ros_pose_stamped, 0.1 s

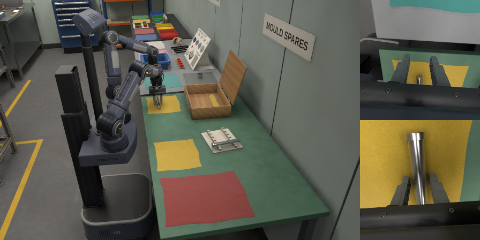R 326 258 15, 0 -1 -100, -100 -6 0, 33. L 309 438 101, 0 0 -100, 100 5 0, 34. Base. Camera 314 -1564 948, 8 86 -51, 99 -10 -2
right_pose: {position: {x: 0.3258, y: 0.2578, z: 0.0148}, orientation: {x: 0.726, y: -0.687, z: 0.003, w: 0.001}}
right_gripper: {position: 0.0332}
left_pose: {position: {x: 0.3090, y: 0.4376, z: 0.1007}, orientation: {x: 0.689, y: 0.725, z: -0.001, w: 0.001}}
left_gripper: {position: 0.0337}
base: {forward: 0.0000, left: 0.0000, turn_left: 0.000}

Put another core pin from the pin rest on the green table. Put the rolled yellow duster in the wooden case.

right_pose: {position: {x: 0.3260, y: 0.2579, z: 0.0150}, orientation: {x: 0.726, y: -0.688, z: 0.001, w: 0.000}}
left_pose: {position: {x: 0.3090, y: 0.4377, z: 0.1008}, orientation: {x: 0.689, y: 0.725, z: -0.001, w: 0.001}}
base: {forward: 0.0001, left: 0.0000, turn_left: 0.000}
